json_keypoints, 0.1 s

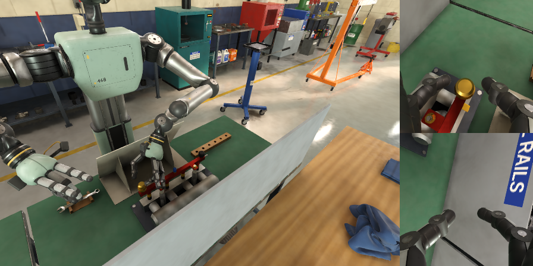R 578 -314 352, 63 39 -67, 61 29 74, 29, tips 0 -24 145, 23 102 130, 0 23 147, -23 102 130. L 512 -105 207, 32 -69 -65, -91 -41 -2, 41, tips 0 30 145, 23 -92 138, 0 -29 146, -23 -90 139. Base. Camera 1022 -284 833, -58 54 -61, 65 76 5
{"right": {"points": [502.4, -360.3, 432.3, 563.7, -320.7, 333.9, 593.3, -306.6, 370.2], "thumb": [0.0, -24.1, 144.9], "index": [23.0, 102.3, 129.5], "middle": [0.0, 22.6, 146.7], "ring": [-23.0, 102.1, 129.5]}, "left": {"points": [474.1, -22.5, 285.2, 484.8, -117.2, 206.3, 540.1, -92.5, 207.3], "thumb": [0.0, 29.7, 144.8], "index": [23.0, -91.7, 138.2], "middle": [0.0, -28.5, 146.4], "ring": [-23.0, -89.8, 139.1]}, "base": [0.0, 0.0, 0.000]}

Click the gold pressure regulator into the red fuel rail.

{"right": {"points": [502.2, -360.1, 432.5, 563.5, -320.7, 334.0, 593.1, -306.5, 370.3], "thumb": [0.0, -24.0, 145.0], "index": [23.0, 102.2, 129.6], "middle": [0.0, 22.0, 146.7], "ring": [-23.0, 102.4, 129.3]}, "left": {"points": [474.4, -22.6, 313.5, 483.7, -117.8, 234.4, 541.6, -91.9, 235.5], "thumb": [0.0, 31.4, 144.8], "index": [23.0, -99.7, 131.2], "middle": [0.0, -30.5, 146.4], "ring": [-23.0, -99.8, 131.1]}, "base": [0.1, -0.2, -0.001]}
